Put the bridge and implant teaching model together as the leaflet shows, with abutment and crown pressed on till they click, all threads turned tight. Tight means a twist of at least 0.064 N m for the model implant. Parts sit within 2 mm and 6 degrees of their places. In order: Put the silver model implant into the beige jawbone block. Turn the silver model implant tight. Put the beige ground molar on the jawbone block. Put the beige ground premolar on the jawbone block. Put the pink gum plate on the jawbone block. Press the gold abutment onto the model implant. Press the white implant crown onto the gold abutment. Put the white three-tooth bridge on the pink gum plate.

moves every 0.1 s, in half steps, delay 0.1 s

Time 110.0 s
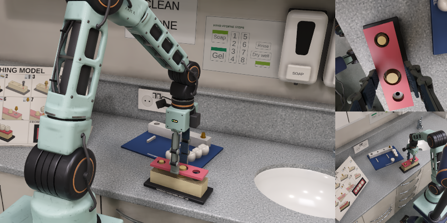C521 R512632490500600500546500589051e463509441

R500510500
R500510500
R500510500
R500510500
R500510500
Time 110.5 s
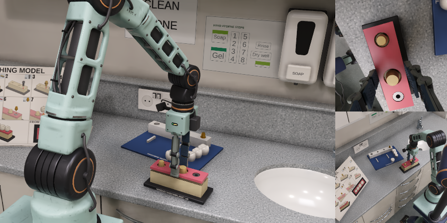C521 R513634490500600500546500589051e464509442

R500510500
R498508499
R500500500
hold
hold
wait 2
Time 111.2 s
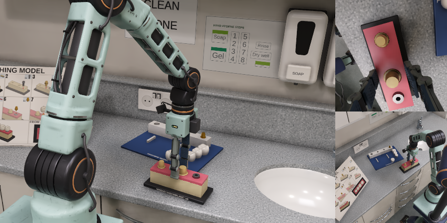C521 R513636490499600500546500589051e464510443

hold
R500500500500500500513
R498500499
hold
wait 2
R502490501
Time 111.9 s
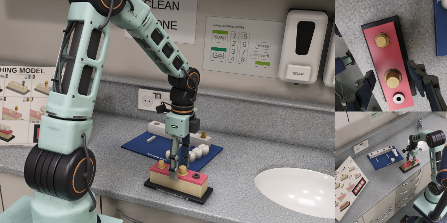C521 R512636490499600500546500589065e464510443

R502474501
R503464504500498500500
R503460506500496500500
R512466532500482500500
R521476559498464499500
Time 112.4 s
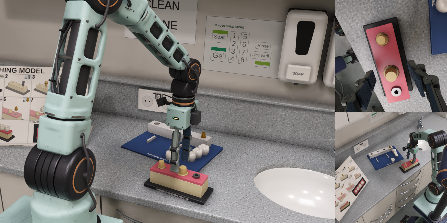C521 R513628491500600500543500590065e463509440

R532488588497446496500
R541496606499434497500
R542500616499428497500
R544502621502426496500
R543502623502424496500
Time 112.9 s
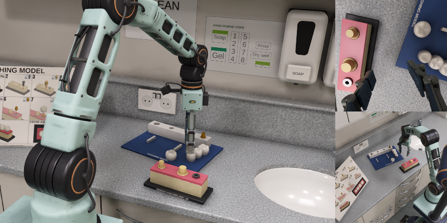C521 R523625518502600499487501599065e473520458

R544502624502424496500
R544504621504426497500
R542504616504428497500
R535508599505440496500
R528514579504452497500
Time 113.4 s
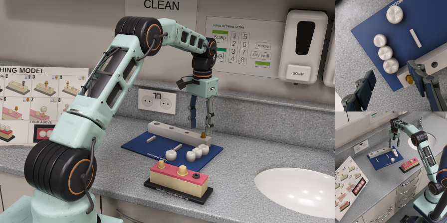C521 R535626550503600502426500567065e487544477

R517518548504470497500
R509520521503488499500
R502512505503498499500
R501504503503500499500
hold
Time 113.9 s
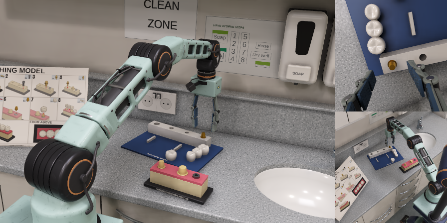C521 R538630559503600504415500552065e490553481

R500500500
hold
R500500500500500500464
R500504500
R500514500
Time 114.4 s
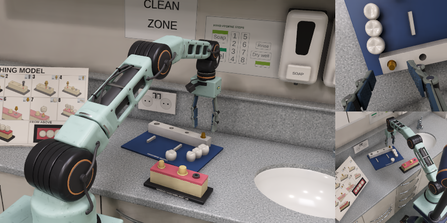C521 R538630559503600505415500552063e490552481

R499524502
R499534502
R499532502
R499522502
R499512502
